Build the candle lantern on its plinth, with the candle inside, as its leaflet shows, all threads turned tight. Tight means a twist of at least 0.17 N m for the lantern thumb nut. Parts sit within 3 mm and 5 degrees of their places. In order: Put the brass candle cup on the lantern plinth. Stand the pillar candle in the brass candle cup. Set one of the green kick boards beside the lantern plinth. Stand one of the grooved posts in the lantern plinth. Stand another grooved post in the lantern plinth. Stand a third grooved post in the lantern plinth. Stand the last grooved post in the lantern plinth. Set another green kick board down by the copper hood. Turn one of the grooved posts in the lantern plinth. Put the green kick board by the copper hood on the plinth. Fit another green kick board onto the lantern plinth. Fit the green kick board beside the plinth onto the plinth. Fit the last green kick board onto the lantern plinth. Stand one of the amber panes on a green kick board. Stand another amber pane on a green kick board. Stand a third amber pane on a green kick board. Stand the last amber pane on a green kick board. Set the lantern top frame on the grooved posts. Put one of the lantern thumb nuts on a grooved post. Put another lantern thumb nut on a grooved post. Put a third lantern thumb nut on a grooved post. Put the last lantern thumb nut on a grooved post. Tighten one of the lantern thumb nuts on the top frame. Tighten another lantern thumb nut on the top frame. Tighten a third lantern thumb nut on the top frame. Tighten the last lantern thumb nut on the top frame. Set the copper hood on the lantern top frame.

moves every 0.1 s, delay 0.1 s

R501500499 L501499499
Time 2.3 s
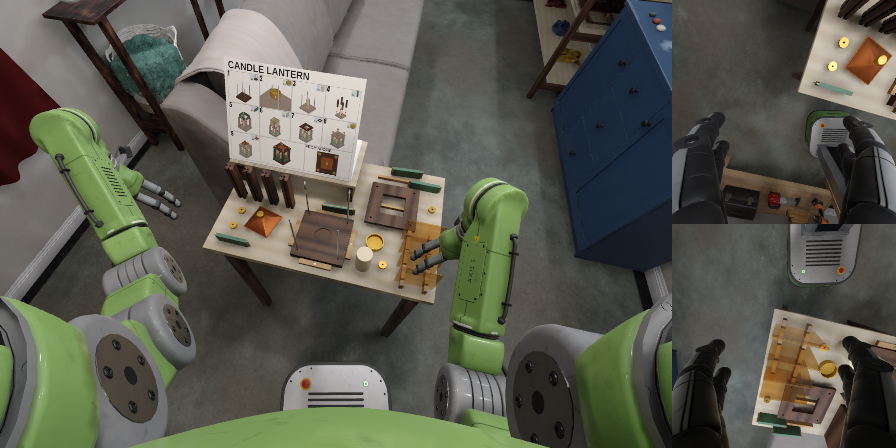C561 R569670317500600500400500500126t518426647i518574647m482574647r482426647e552629244 L383661350500600500600500500126t518574647i518426647m482426647r482574647e423625290

R495494505t500506500i500494500m500494500r500506500
R486485516t500512500i500489500m500489500r500511500
R477476526t500511500i500489500m500489500r500511500e502481525
R471470532t500509499i500490499m500490499r500510499e501473530
R468467535t500506500i500489500m500489500r500511500e498472534
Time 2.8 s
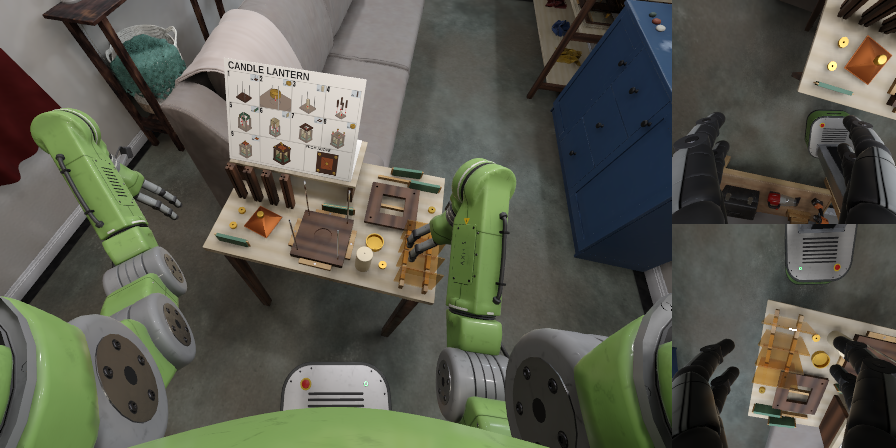C560 R562663325500600500400500500108t518438647i518562647m482562647r482438647e553626250 L383661350500600500600500500126t518574647i518426647m482426647r482574647e422626290

R468466535501499501500t500505500i500489500m500489500r500511500
R468465535t500506500i500488500m500488500r500512500
R469466535t500507500i500489500m500489500r500511500
R469467535t500508500i500489500m500489500r500511500
R469468535501499500500t500508500i500490500m500490500r500510500
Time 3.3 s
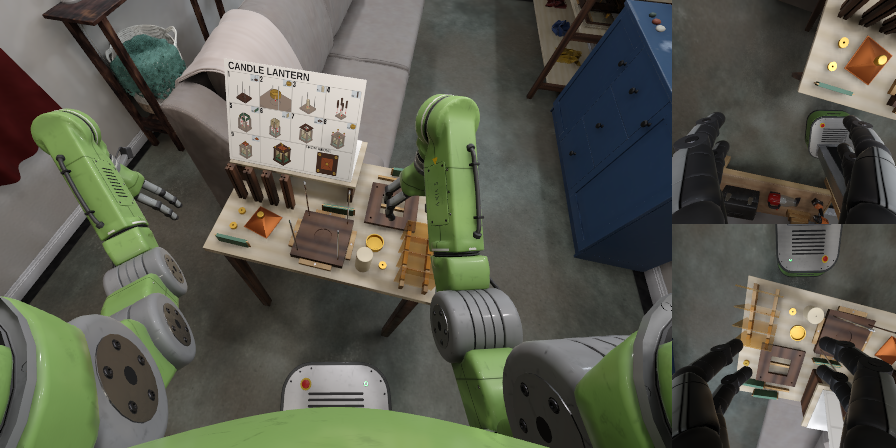C561 R545646343500600500400500499081t518448647i518546647m482546647r482454647e551612269 L383661350500600500600500500126t518574647i518426647m482426647r482574647e423626290

R474477530t500508500i500495500m500495500r500505500
R481491522t500509500i500496500m500496500r500504500
R490513511t500509500e496508512
R497534503t500505499i500487498m500487498r500513498e499521501
R501550499t500501500i500499500m500499500r500501500
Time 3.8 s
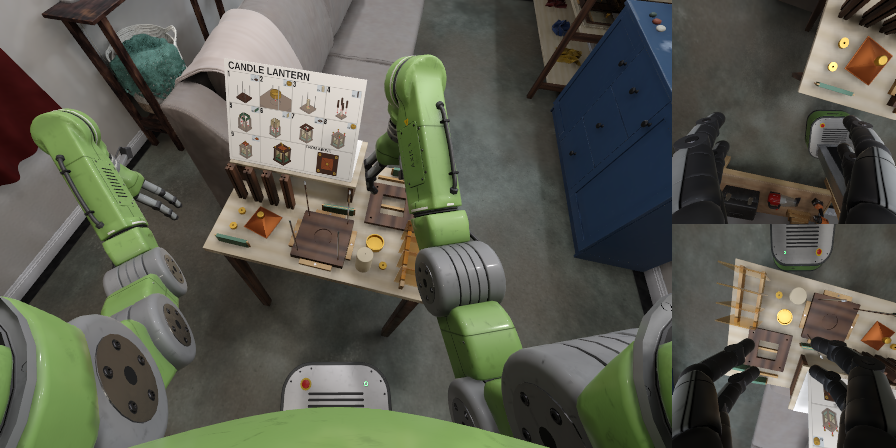C561 R535643355501600499400501498060t518461647i518537647m482537647r482463647e546604283 L383661350500600500600500500126t518574647i518426647m482426647r482574647e423626289

R502557498t500501500
R502560498
R502560498
R502560499
R502560499
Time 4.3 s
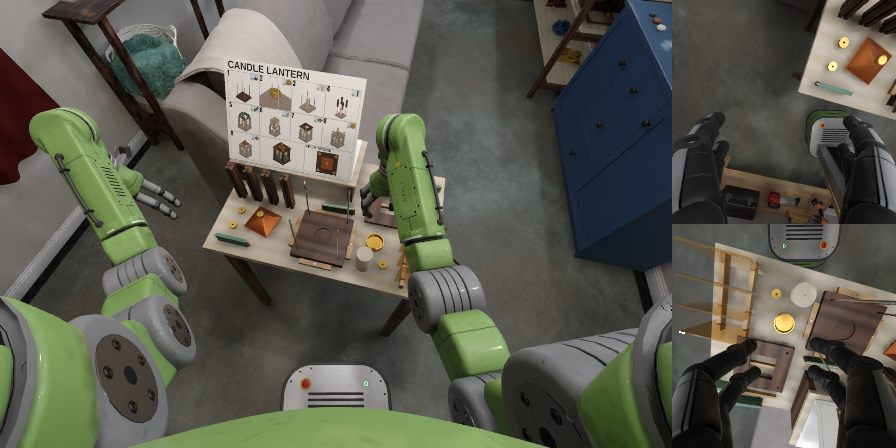C561 R534671355501600499400501498057t518463647i518536647m482536647r482464647e546621281 L383661350500600500600500500126t518574647i518426647m482426647r482574647e423625289

R502554498
R502545497
R502530497
R502514498
hold
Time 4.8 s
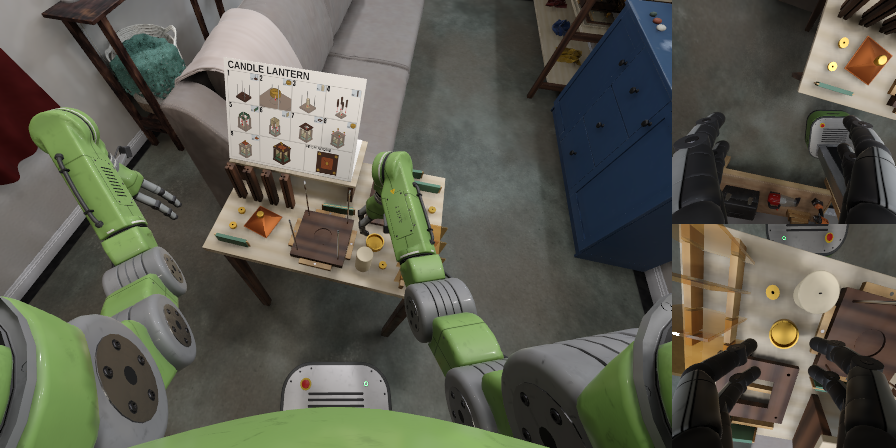C561 R535693355501600500400501498058t518463647i518537647m482537647r482463647e546631279 L383661350500600500600500500126t518574647i518426647m482426647r482574647e423625289

hold
R501500499
hold
R501502499
R501512499
R501522499
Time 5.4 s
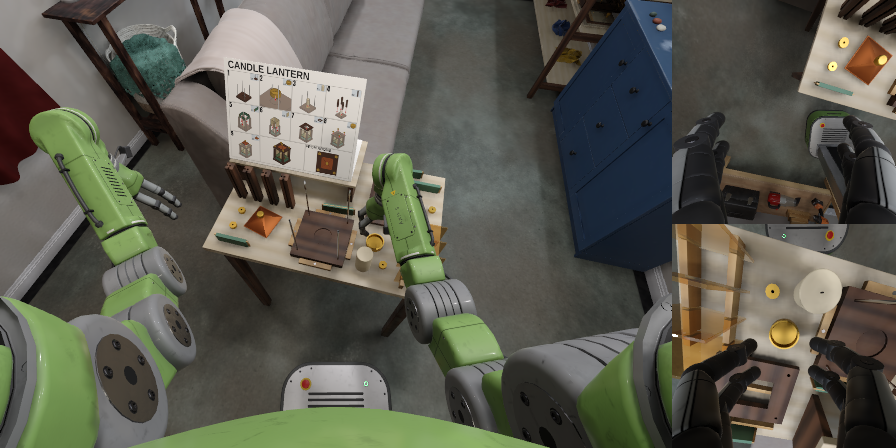C561 R535694355500600500400500498058t518463647i518537647m482537647r482463647e547631278 L383661350500600500600500500126t518574647i518426647m482426647r482574647e423625289

R501526499
R501523499
R501514498
hold
hold
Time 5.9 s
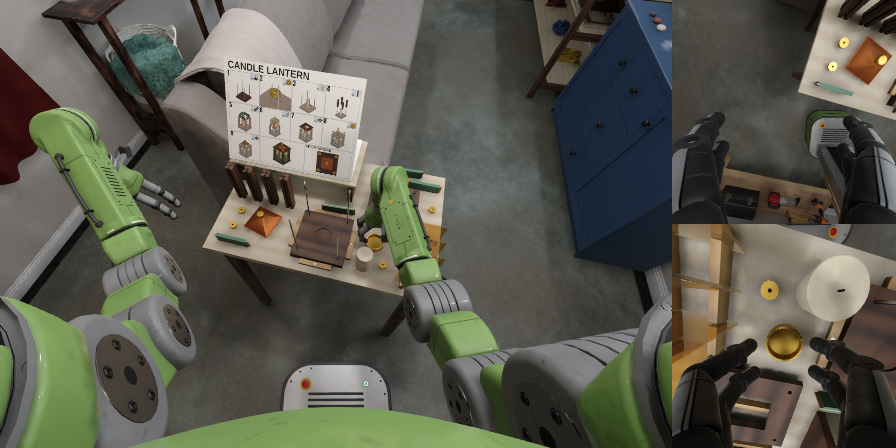C561 R535705355500600500400500498058t518463647i518537647m482537647r482463647e547634279 L383661350500600500600500500126t518574647i518426647m482426647r482574647e423625289

hold
hold
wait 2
R502499499
hold
hold
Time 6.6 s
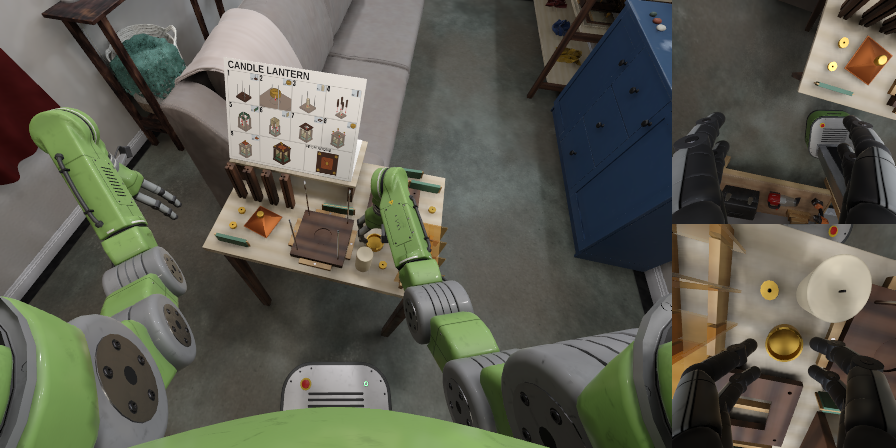C561 R535705355500600500400500498058t518463647i518537647m482537647r482463647e547634279 L383661350500600500600500500126t518574647i518426647m482426647r482574647e423625289

R501501499
R500511500
R500521500
R500526500
R500523500
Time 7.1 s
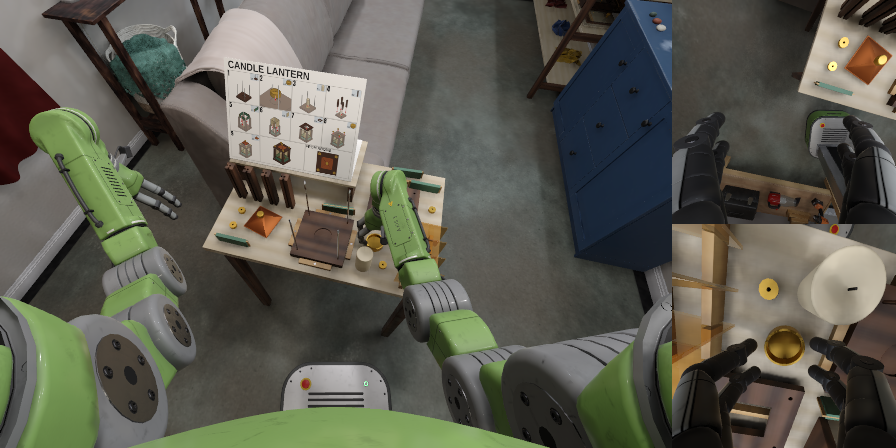C561 R535710355500600500400500498058t518463647i518537647m482537647r482463647e546634280 L383661350500600500600500500126t518574647i518426647m482426647r482574647e423625290

R501513499
R501504498
hold
hold
Rt500503500i500497500m500497500r500503500
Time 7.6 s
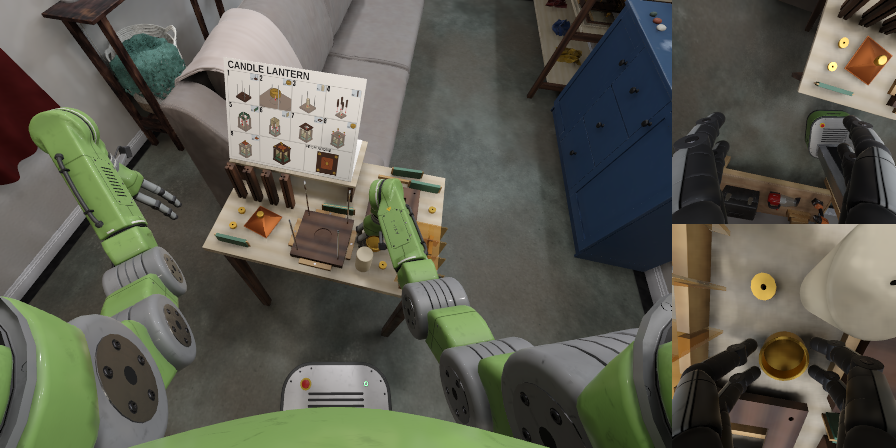C561 R535716355500600500400500498058t518463647i518537647m482537647r482463647e546635281 L383661350500600500600500500126t518574647i518426647m482426647r482574647e423625289

Rt500508500i500491500m500491500r500509500
Rt500512500i500488500m500488500r500512500
Rt500512500i500488500m500488500r500512500
Rt500502500i500496499m500496499r500505499
Rt500505498i500489497m500489497r500510497
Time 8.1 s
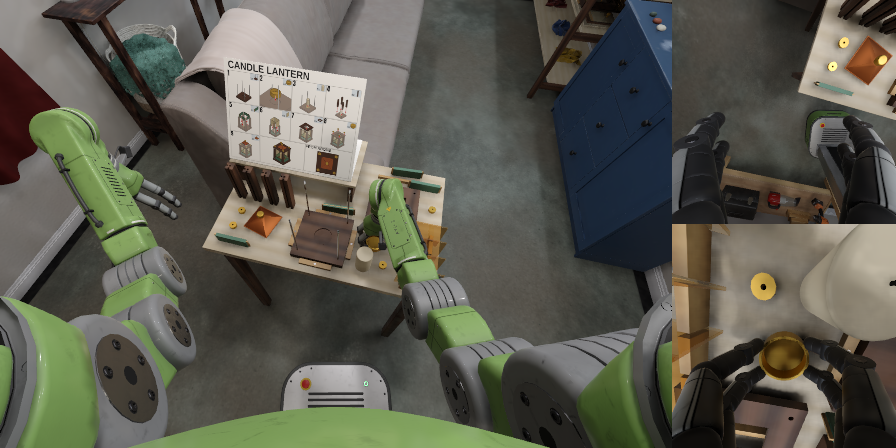C561 R535716355500600500400500498042t519471647i518530648m482530648r482471648e546635281 L383661350500600500600500500126t518574647i518426647m482426647r482574647e423625289

Rt500510496i500483494m500483494r500517494
hold
Rr500516495
Ri500485496m500485496
hold
Rm500486496
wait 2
R501497499
R501488499
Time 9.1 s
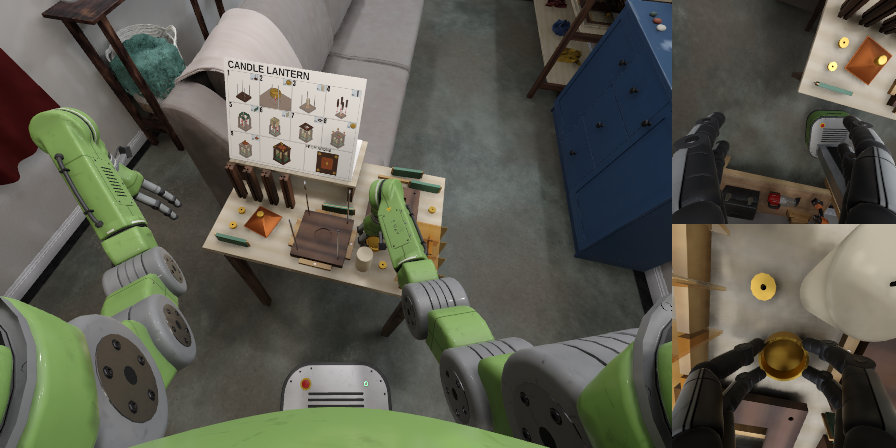C561 R535716355500600500400500498041t519471646i518528646m482528646r482471646e546635281 L383661350500600500600500500126t518574647i518426647m482426647r482574647e423625289

R501481499
R501484499
hold
hold
hold
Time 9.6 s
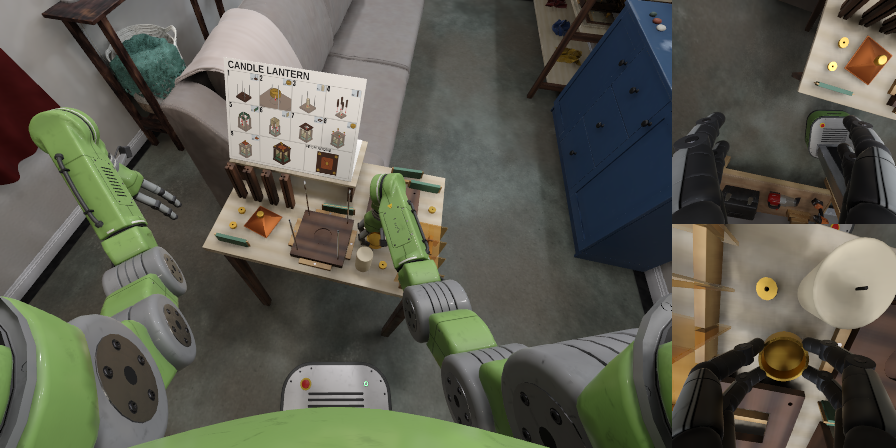C561 R535711355500600500400500498041t519471646i518528646m482528646r482471646e546635280 L383661350500600500600500500126t518574647i518426647m482426647r482574647e423625290

R501483499500499500500
R501466499500497500500
R500452499500496500500
R500446498499496500500
R500442499499496500500e500480505
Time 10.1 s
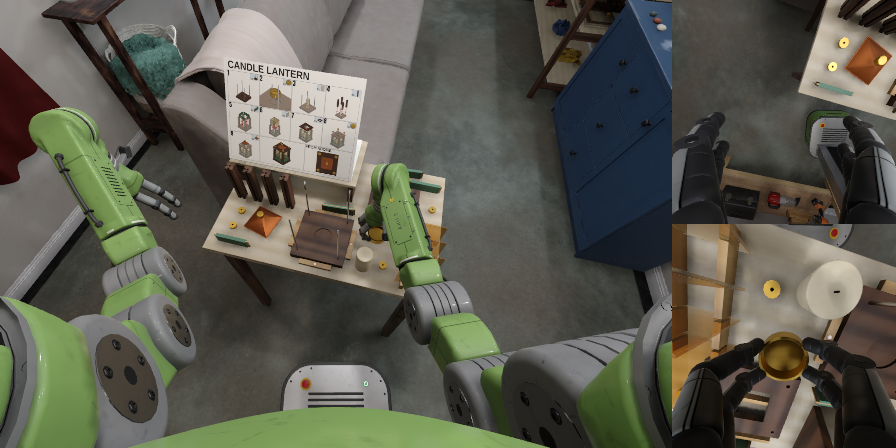C561 R535699355500600501400500495041t519471646i518528646m482528646r482471646e547633278 L383661350500600500600500500126t518574647i518426647m482426647r482574647e423625289

R501442499499495500500e499477506
R498442498499495500500e498476506
R494444495499495500500e497476505
R485450488499495500500
R475460480499496500500 L501498498
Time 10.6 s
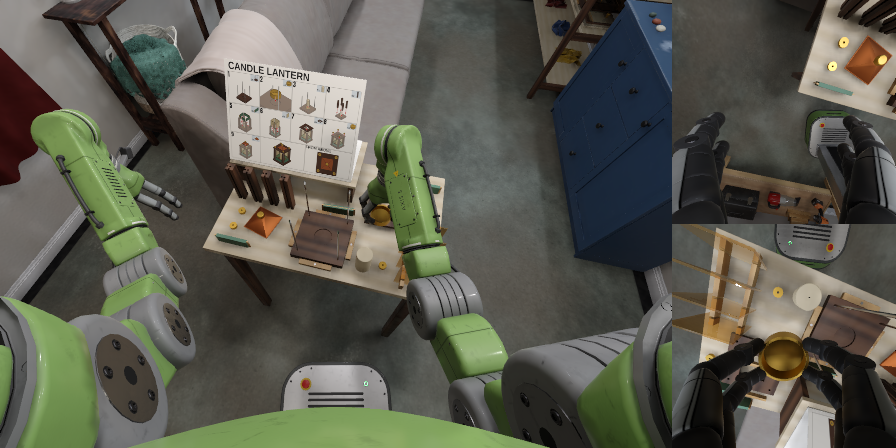C561 R533671354500600501401500487041t519471646i518528646m482528646r482471646e546623279 L383662350500600500600500500126t518574647i518426647m482426647r482574647e423626289

R464476472499496500500
R457490467499495500500
R455500465499495500500
R456503466499495500500
R462500471499496501500
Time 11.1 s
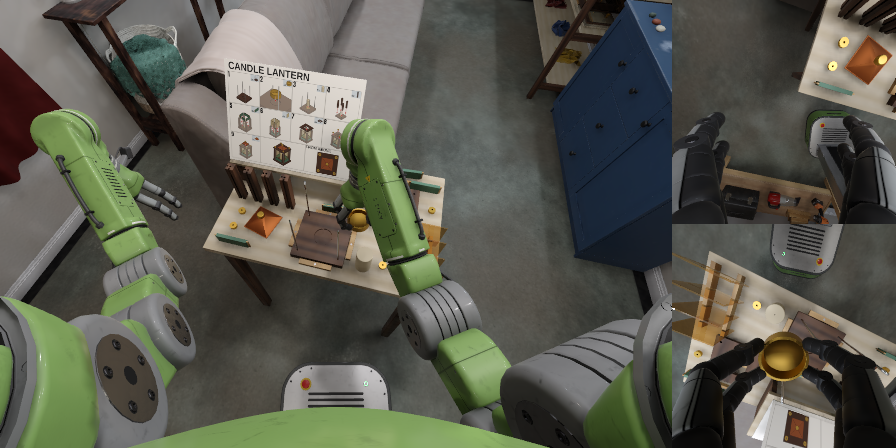C561 R515660341501600501402501479041t519471646i518528646m482528646r482471646e541620272 L383661350500600500600500500126t518574647i518426647m482426647r482574647e423626290

R471496477499497501500e494494491
R484495486e497492495
Re499495498
hold
hold
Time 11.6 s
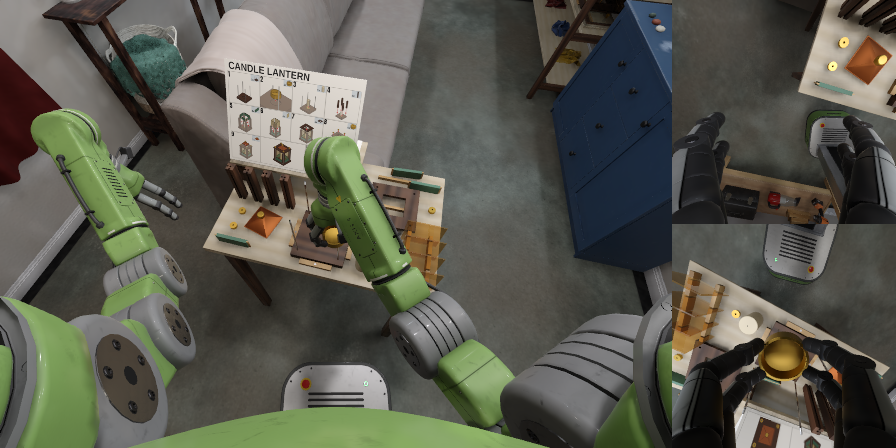C561 R502660332500600500403500474041t519471646i518528646m482528646r482471646e539619267 L383661350500600500600500500126t518574647i518426647m482426647r482574647e423626290

B501501499
B505507494
B512517484
B521529473
B529540463
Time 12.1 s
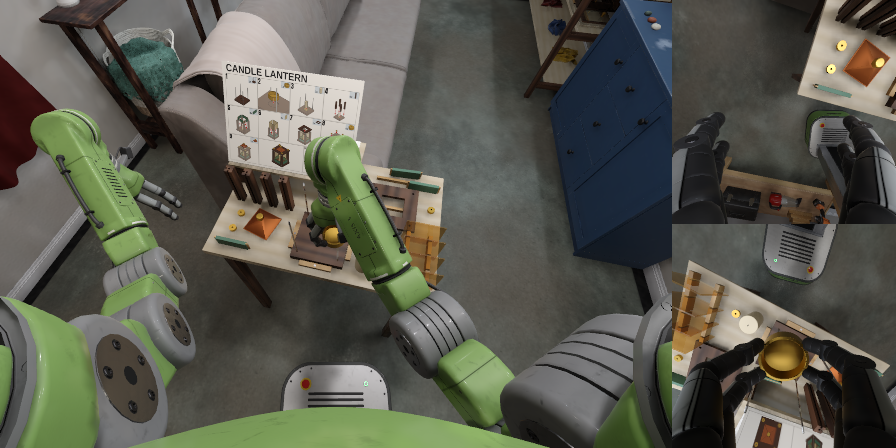C560 R501659333500600500403500474041t519471646i518528646m482528646r482471646e536619269 L382661351500600500600500500126t518574647i518426647m482426647r482574647e421626291

B534547457
B537550454
B537549455
B534544458
B527536465
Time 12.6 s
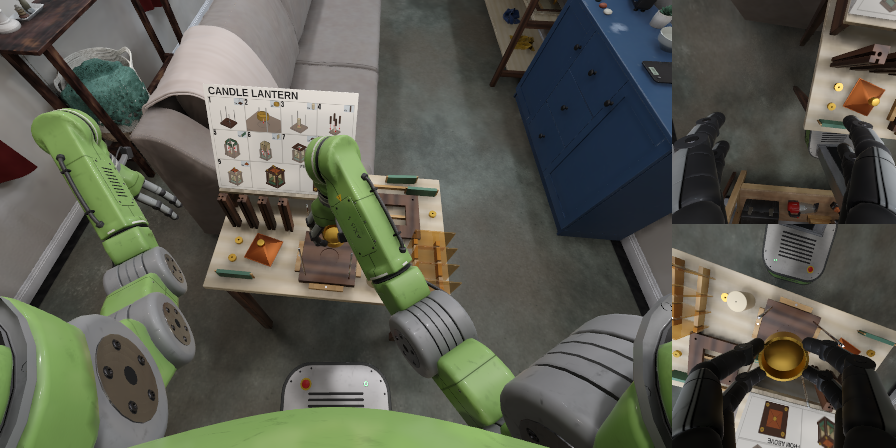C561 R503660332501600500403500474041t519471646i518528646m482528646r482471646e540619267 L384662350501600500600499500126t518574647i518426647m482426647r482574647e424626289

B519526474
B510514486
hold
hold
hold
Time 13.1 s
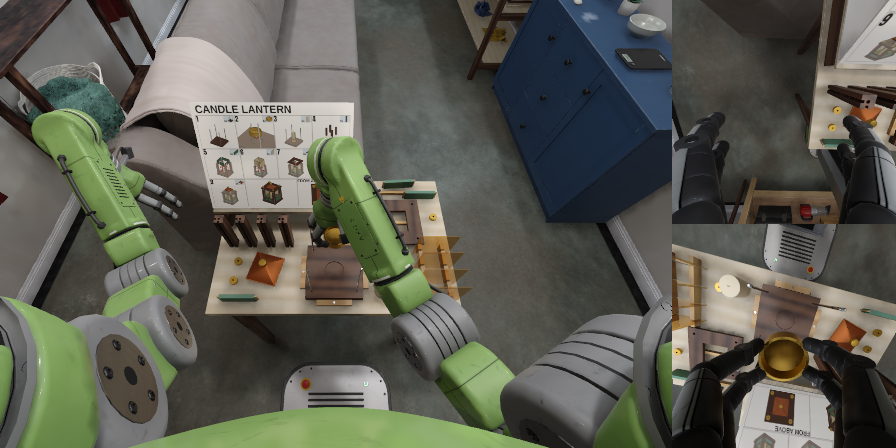C561 R503660331500600500403500474041t519471646i518528646m482528646r482471646e540619265 L384662349500600500600500500126t518574647i518426647m482426647r482574647e425626288

hold
hold
hold
hold
Rt499510497i501485496m501486496r501516496
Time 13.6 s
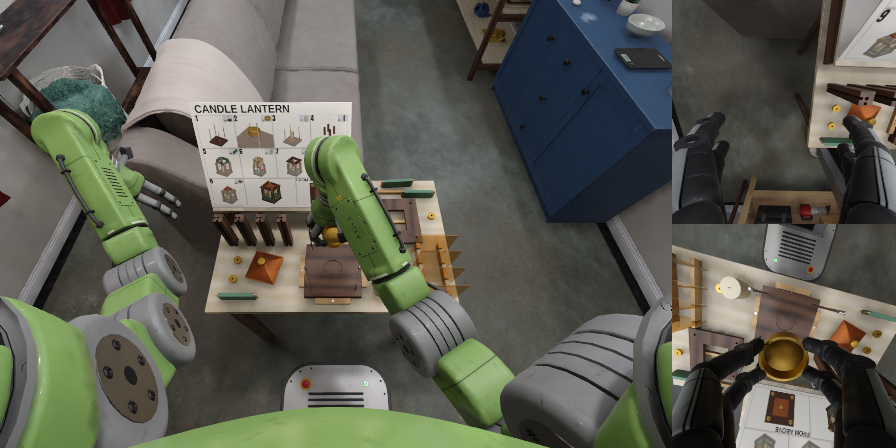C561 R502660332500600500403500474041t519471646i518528646m482528646r482471646e538619268 L383662350500600500600500500126t518574647i518426647m482426647r482574647e423626290

Ri501486496m501486496r501516496
Ri501486496m501486496r501516495
R501502498i501485496m501485496r501516495
R500514499i501485496m501485496r501516495
R499529499i501485496m501485496r501515496
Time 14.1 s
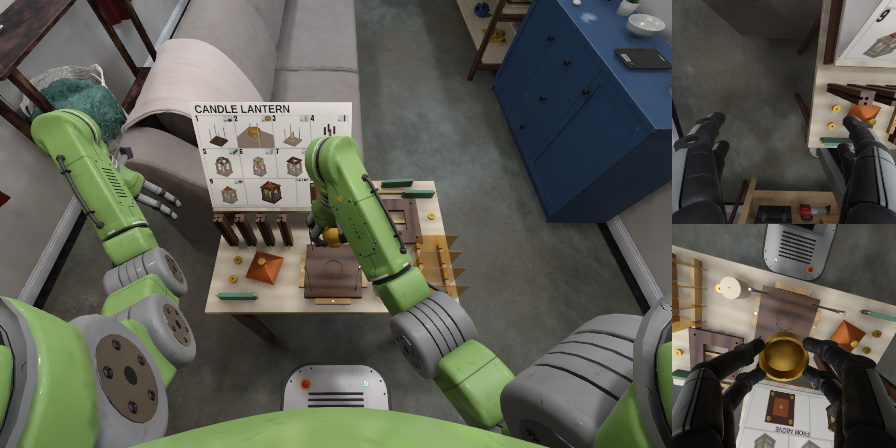C560 R502660332500600500403500474041t518471646i518528646m482528646r482471646e538619268 L383661350500600500600500500126t518574647i518426647m482426647r482574647e423626290

R499543498i501485496m501485496r501515496
R500551497i501485496m501485496r501515496
R501553497501499501500i501485496m501485496r501515496
R501554497i501485496m501485496r501515496
R500554497i501485496m501485496r501515496
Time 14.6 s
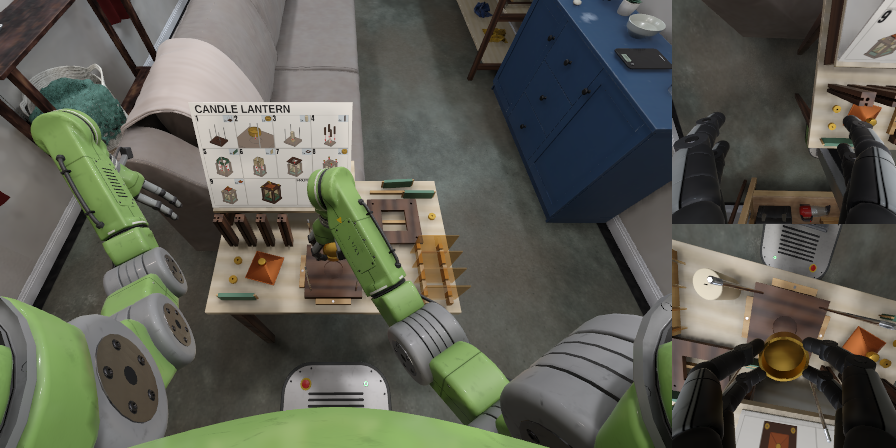C561 R501682331501600499403500474041t518471646i518528646m482528646r482471646e539630265 L383662350500600500600500500126t518574647i518426647m482426647r482574647e423626289

R500552498
R500545498
R501534498
R501518499
hold
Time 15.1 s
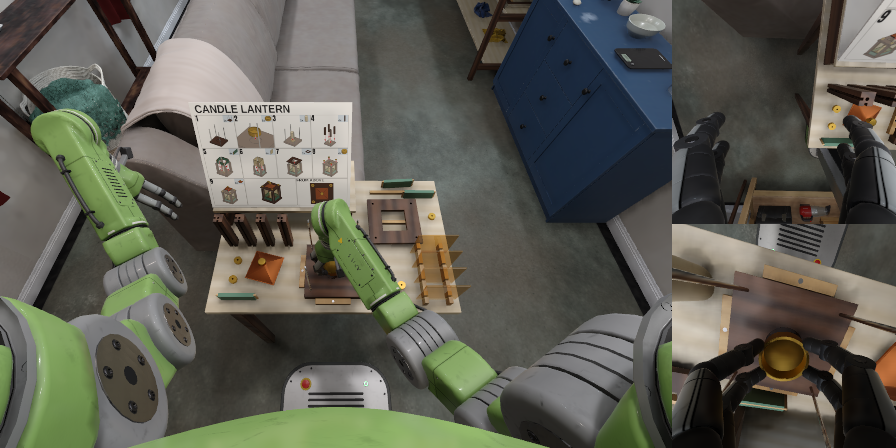C561 R501706331500600499404500474041t518471646i518528646m482528646r482471646e540637264 L383662350500600500600500500126t518574647i518426647m482426647r482574647e423626289

hold
hold
hold
hold
R500501499
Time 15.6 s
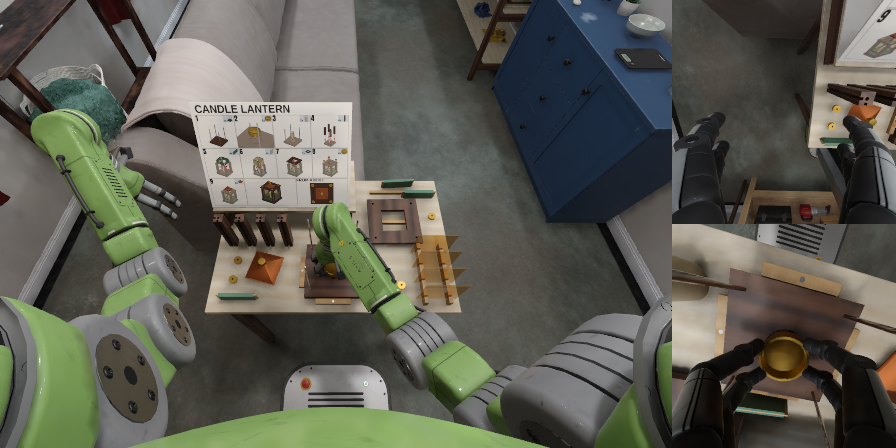C561 R501708331500600500404500474041t518471646i518528646m482528646r482471646e540638264 L383661350500600500600500500126t518574647i518426647m482426647r482574647e423626290

hold
hold
hold
R501501500
R501501501499500500500
R501501501
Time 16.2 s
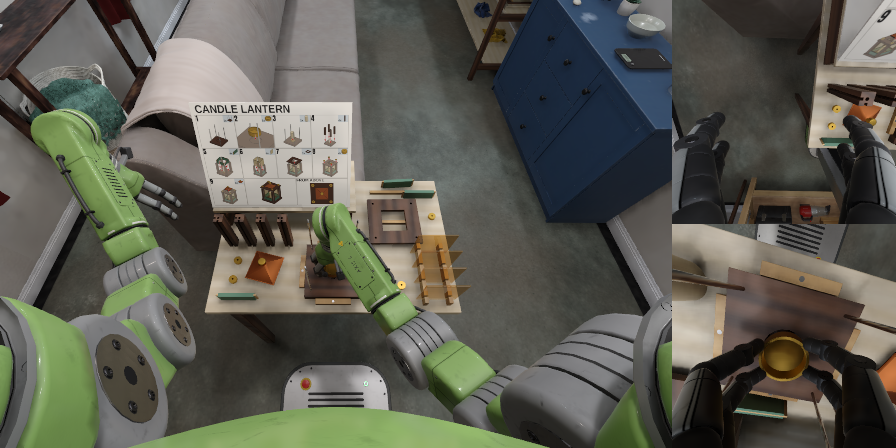C561 R501708331500600500404500474041t518471646i518528646m482528646r482471646e540638264 L383661350500600500600500500126t518574647i518426647m482426647r482574647e423626289

R501501500
R501504500
R501506499
R502508499
R501508499
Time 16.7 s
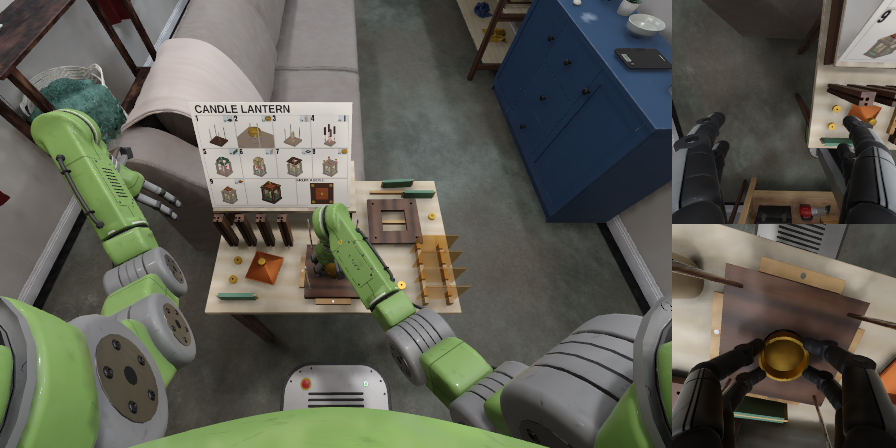C561 R501711332500600499404500474041t518471646i518528646m482528646r482471646e539638266 L383661350500600500600500500126t518574647i518426647m482426647r482574647e423626289

R501505499
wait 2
R501500499t500505499i501492498m501492498r501508498
Rt501500500i500499500m500499500r500501500
Rt500499500i500501500m500501500r500499500
Rt500498500i500501500m500502500r500499500
Rt499498500i500502500m500502500r500498500
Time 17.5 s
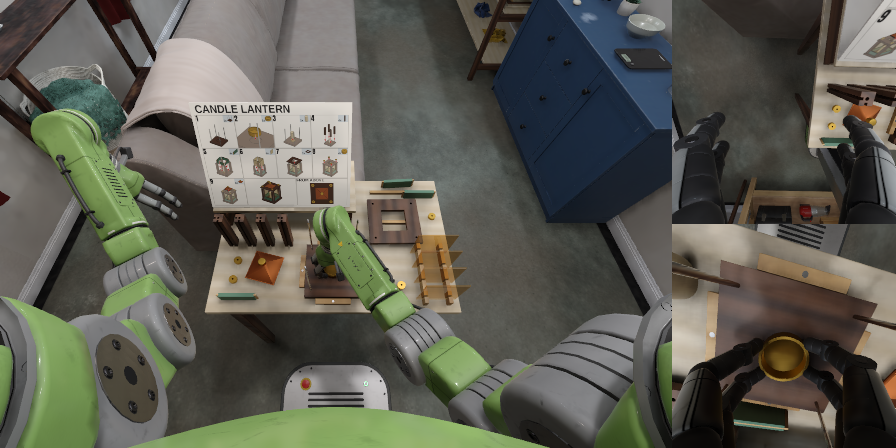C561 R501713332500600499404500474044t519470646i518530647m482530646r482469646e539638266 L383661350500600500600500500126t518574647i518426647m482426647r482574647e423626290

Rt500497500i500503500m500502500r500498500
Rt500495500i500506500m500505500r500495500
Rt500496500i500505500
Ri500503500
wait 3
R501490499500501500500
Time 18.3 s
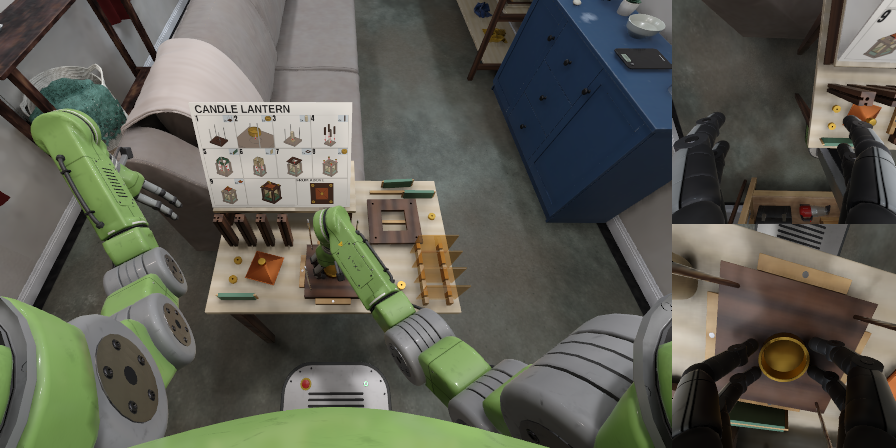C561 R501713332500600499404500474055t518464646i518536646m482536646r482464646e539638266 L383661350500600500600500500126t518574647i518426647m482426647r482574647e423626289

R501472499500504500500
R504456498500509500500
R508445496500514500500
R514441493500518500500e506485494
R520441491500519500500
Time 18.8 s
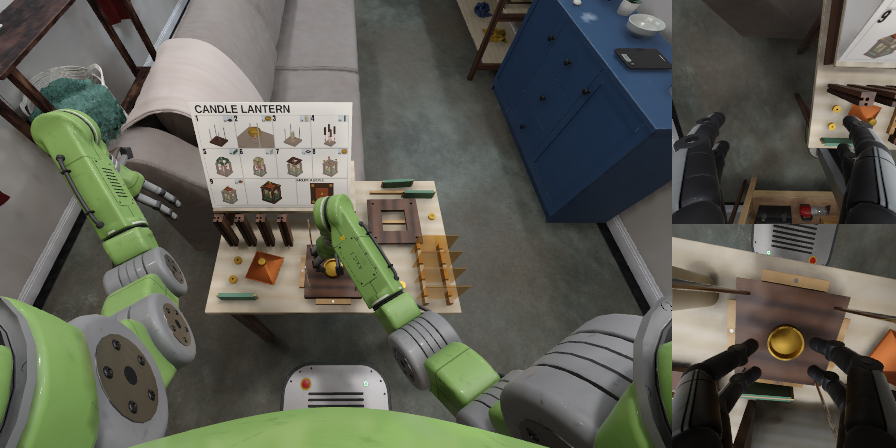C561 R502697331499600500401499485055t518464646i518536646m482536646r482464646e541636263 L383662350500600500600500500126t518574647i518426647m482426647r482574647e423626289

R527444489499520499500
R534449487499520499500
R541456484499520499500
R548464480499520499500e515480477
R549481479499519499500e515484474
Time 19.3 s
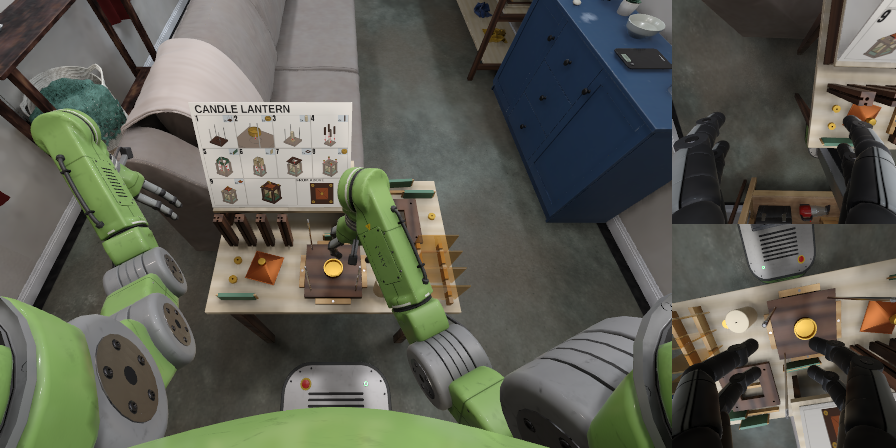C561 R517670326499600501402499520055t518464646i518536646m482536646r482464646e547628256 L383662350500600500600500500126t518574647i518426647m482426647r482574647e423626290

R547502480499518499500e512495474
R536526485499515499500
R521546491499512499500
R508553497500508499500
R502549499500504499500
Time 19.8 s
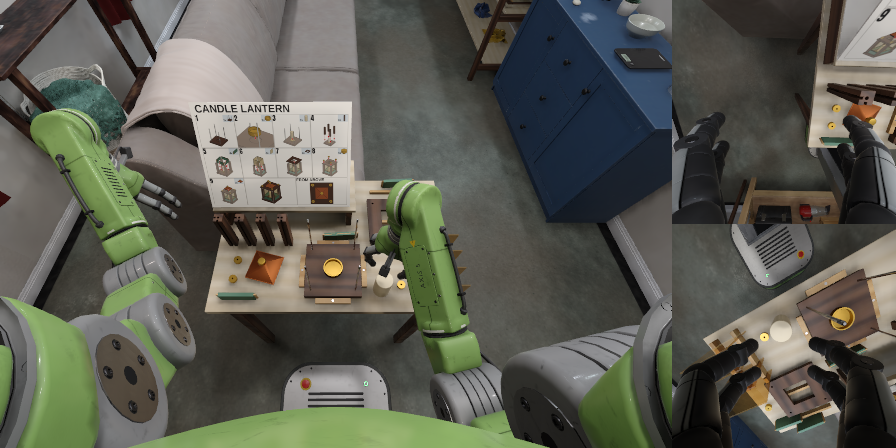C560 R536674318499600500412499547055t518464646i518536646m482536646r482464646e552629245 L383661350500600500600500500126t518574647i518426647m482426647r482574647e422626290

R501534499
R501516498
hold
hold
hold
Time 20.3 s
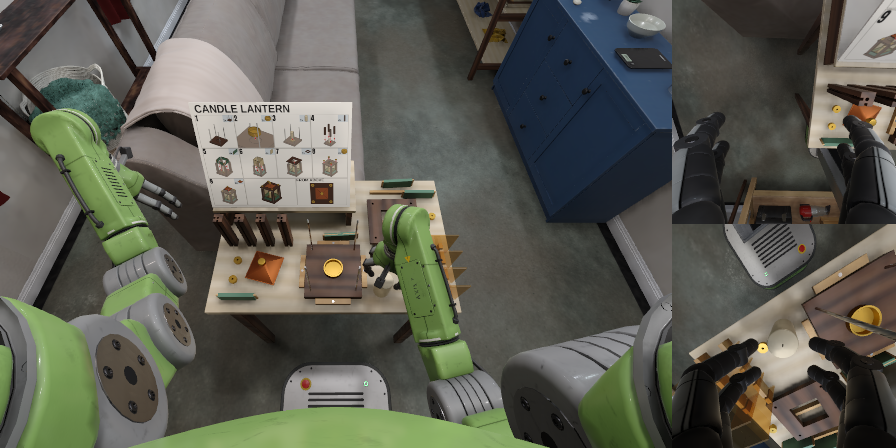C561 R537689317500600500413500550055t518464646i518536646m482536646r482464646e552635242 L383661350500600500600500500126t518574647i518426647m482426647r482574647e423626289

R502511500t500501500i500498500m500499500r500501500
R503522500t500505500i500493499m500493499r500507499
R502530499t500502500i500498500m500498500r500502500
R501531499t500503500i500496500m500496500r500504500
R501528498t500500501i500501501m500501501r500499501
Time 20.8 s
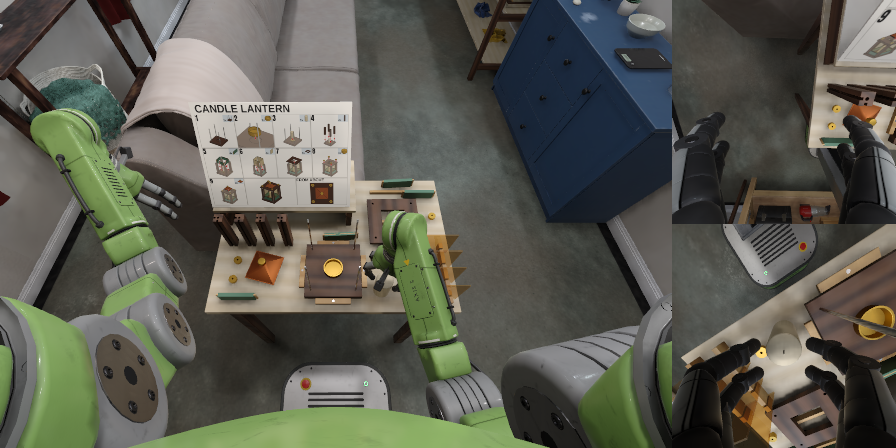C561 R537697318500600500413500550048t518467646i518532646m482532646r482468646e552638242 L383661350500600500600500500126t518574647i518426647m482426647r482574647e423626290

R501522498
R501512499t500499500
Ri500501500
R501500499
R501500499
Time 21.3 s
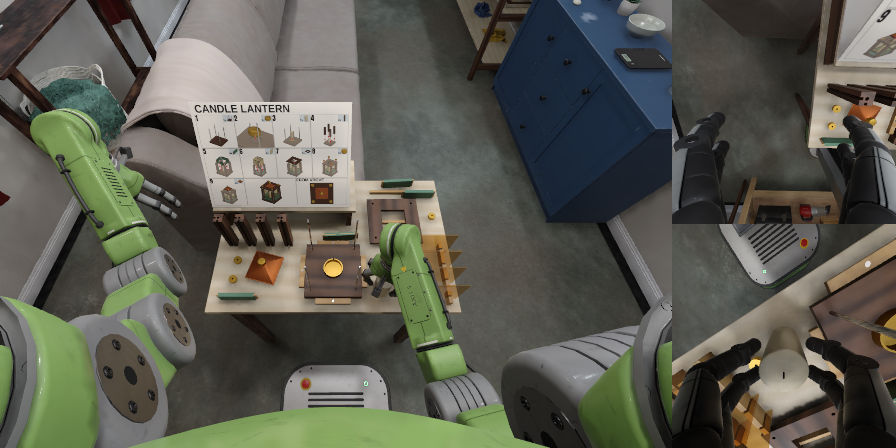C561 R537706318500600500413500550049t518467646i518533647m482533647r482467647e552640242 L383661350500600500600500500126t518574647i518426647m482426647r482574647e423626290

Rt500503500i500497500m500497500r500503500
Rt500508500i500491500m500491500r500509500
Rt500512500i500488500m500488500r500512500
Rt500512500i500488500m500488500r500512500
Rt500502500i500496499m500496499r500504499
R501500500t500505497i500490496m500491496r500509496
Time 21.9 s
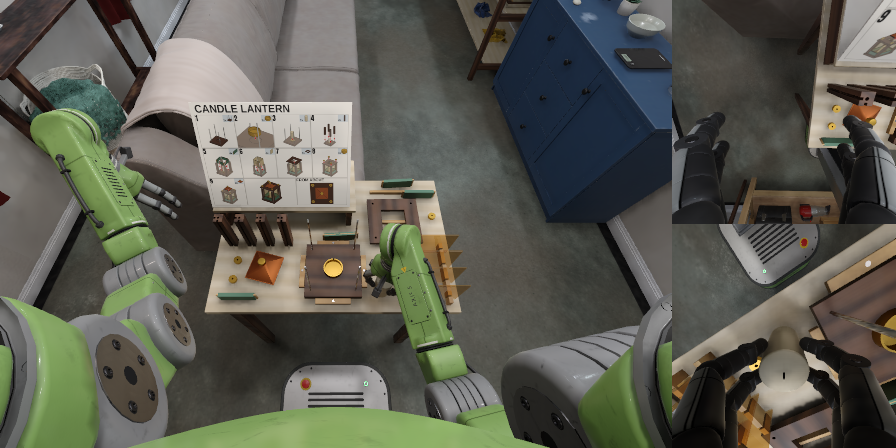C561 R537706318500600500413500550033t518476647i518525648m482524647r482476647e552640242 L383661350500600500600500500126t518574647i518426647m482426647r482574647e423626290

Rt500509496i500484494m500485494r500515494
Rt500507497i500489496m500490496r500510496
Rm500491497r500510497
hold
hold
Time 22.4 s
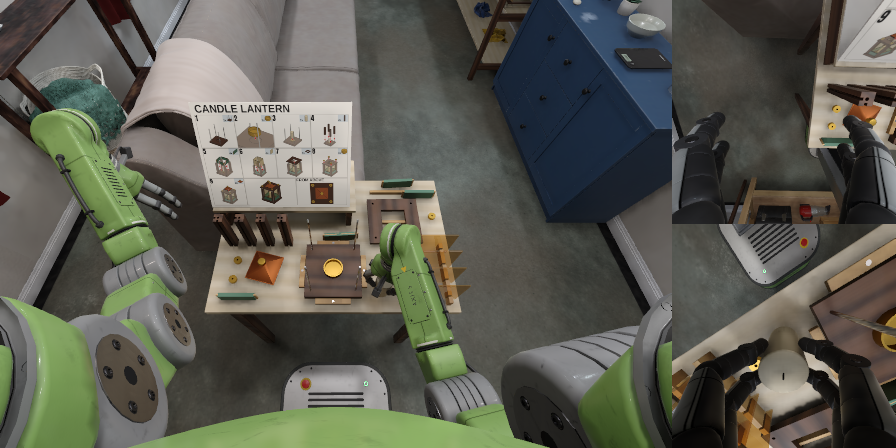C561 R537707318500600500413500550032t519476646i518524646m482523646r482476646e552640242 L383661350500600500600500500126t518574647i518426647m482426647r482574647e423626290

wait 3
R501497499
R501488499
R501481499
R500484499
R500493499
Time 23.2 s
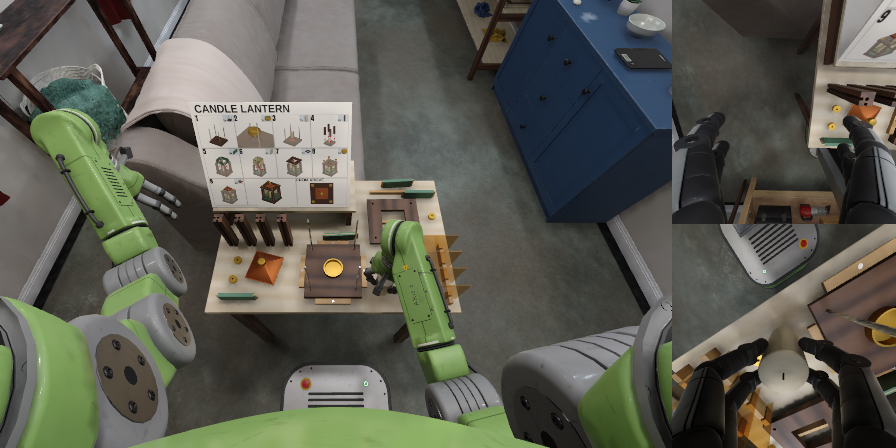C561 R537702318500600500413500550032t519476646i518524646m482523646r482476646e552639242 L383661350500600500600500500126t518574647i518426647m482426647r482574647e423626290

R501498499t500508498i500487496m500489497r500512496
Rt500510497i500486495m500487496r500514496
R501497499i500485495m500486496r500515495
R501483499500498500500
R501466499500495500500
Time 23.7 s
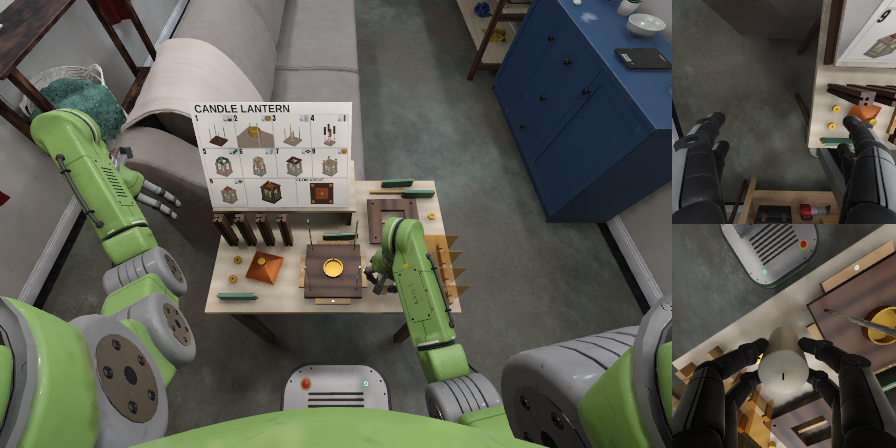C561 R537700318500600500413500550031t519476646i518523646m482523646r482476646e552639242 L383661350500600500600500500126t518574647i518426647m482426647r482574647e423626290

R501451499500493500500
R500444499500493500500
R500441500500493500500
R499441500499492500500
R491443504499492500500e496465515
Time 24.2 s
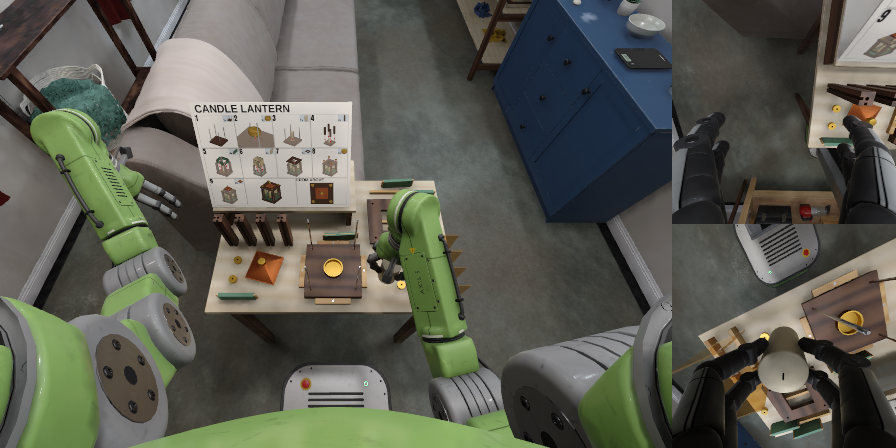C561 R537674318500600501408500539031t519476646i518523646m482523646r482477646e552632243 L383661350500600500600500500126t518574647i518426647m482426647r482574647e423626290

R480448507499492500500e494463519
R467458512500492500500
R456471516500492500500
R450488519500492500500
R448502519500492500500
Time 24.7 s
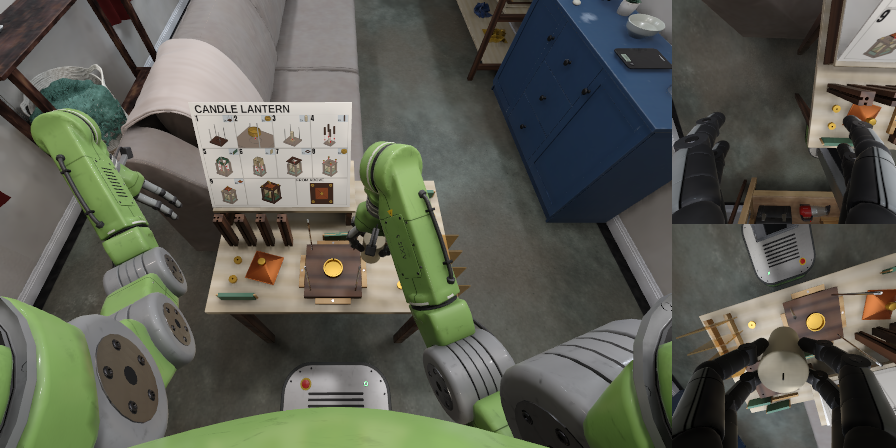C560 R521653324501600500403500525031t519476646i518523646m482522646r482477646e548617254 L383661350500600500600500500126t518574647i518426647m482426647r482574647e423626290

R453520517500492501500e479507527
R461533514500492501500e483512519
R475546509501492501500e490521509 Le499500501
R487553504502492502500
R497558500501492502500
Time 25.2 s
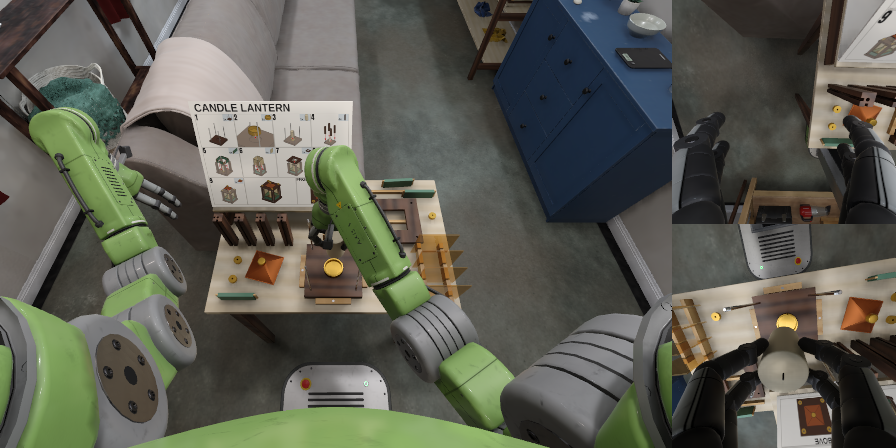C561 R502668331502600499401502511031t519476646i518523646m482522646r482477646e539620266 L383661350500600500600500500126t518574647i518426647m482426647r482574647e423625289

R501557499501493502500
R502551499501494501500
R502540499501496501500
R501523499
R501509498501499501500
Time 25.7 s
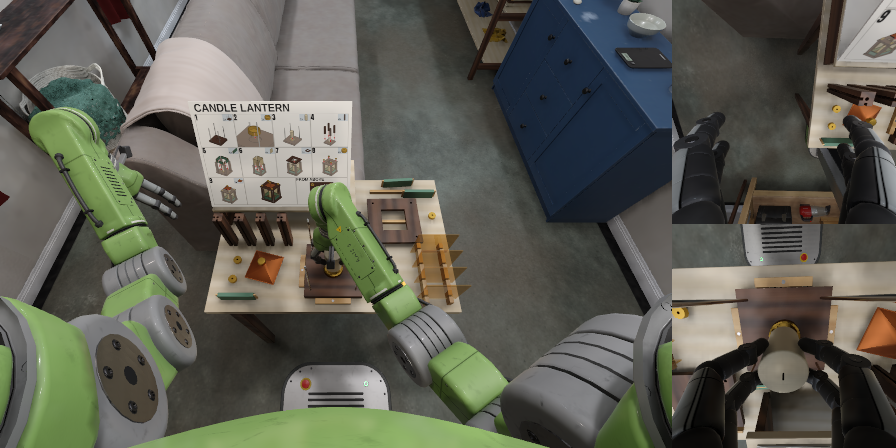C561 R501693332501600499400501500031t519476646i518523646m482522646r482477646e539631265 L383661350500600500600500500126t518574647i518426647m482426647r482574647e423625289

hold
hold
hold
hold
R501500500501500500500
R501500500502500500500
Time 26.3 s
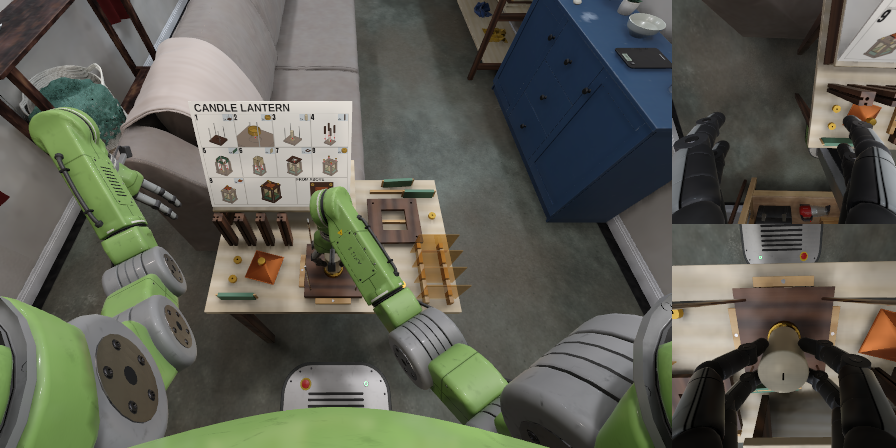C561 R501694332500600500400500500031t519476646i518523646m482522646r482477646e540632264 L383661350500600500600500500126t518574647i518426647m482426647r482574647e423625290

R501500499
R501501498
R501504498
R501507499
R501509499
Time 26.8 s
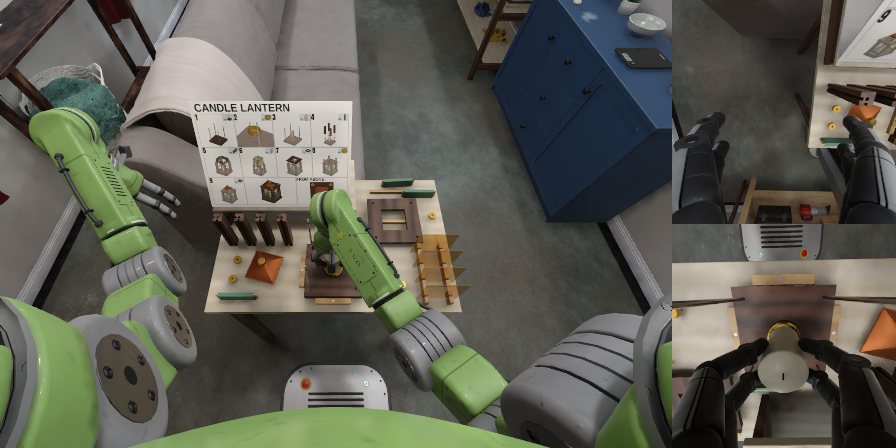C561 R501695332500600502400500500031t519476646i518523646m482522646r482477646e540633264 L383661350500600500600500500126t518574647i518426647m482426647r482574647e423625290

R501509500
R501510499
R501509499
Rt499510497i501485496m501487496r501515496
R501501499i501485496m501487496r501515496
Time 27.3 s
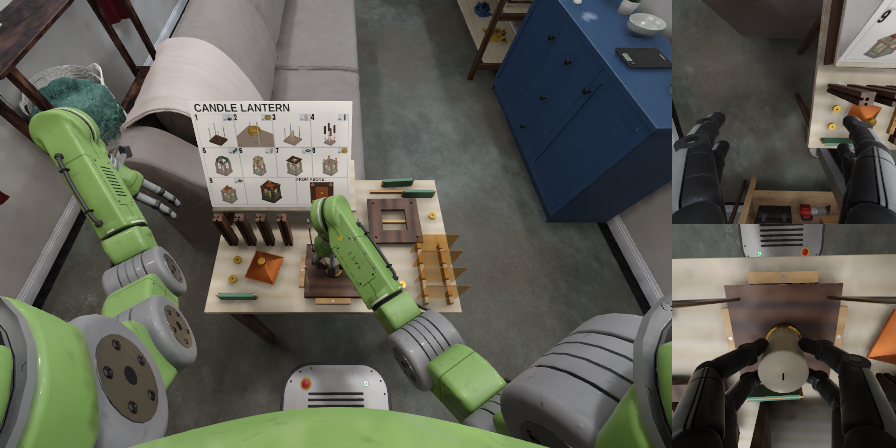C561 R501700332500600501400500500031t519476646i518523646m482522646r482477646e540634264 L383661350500600500600500500126t518574647i518426647m482426647r482574647e423625289

Ri501485496m501487496r501515496
Ri501485495m501487496r501515495
Rt500508498i501489497m501490497r501511497
Rt500503499i500496499m500496499r500504499
Rt500499500i500501500m500501500r500499500
Rt500499500i500501500m500501500r500499500
Rt500498500i500502500m500502500r500498500
Rt500498500i500502500m500502500r500498500
Rt500494500i500506500m500507500r500494500
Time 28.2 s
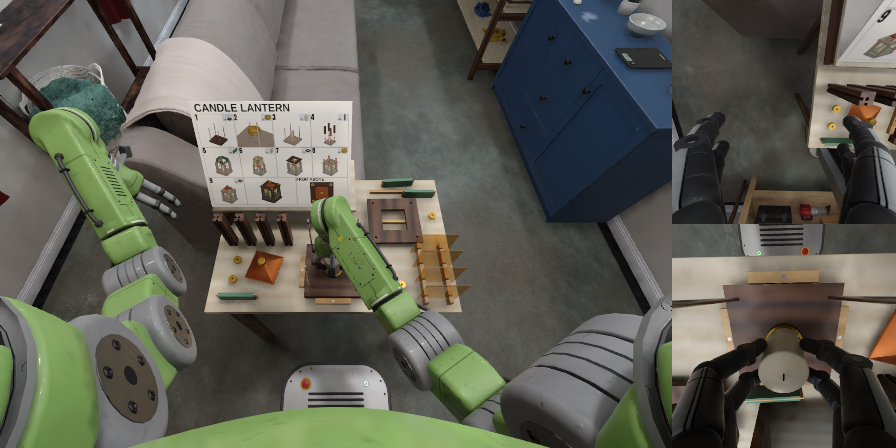C561 R501701332500600502400500500035t519474646i518526646m482525646r482475646e540634264 L383661350500600500600500500126t518574647i518426647m482426647r482574647e423625290

Rt500488500i500512500m500513500r500488500
Rt500484500i500516500m500517500r500484500
Rt500482500i500518500m500518500r500482500
Rt500482500i500519500m500518500r500481500
Rt500482501i500519500m500518500r500481500
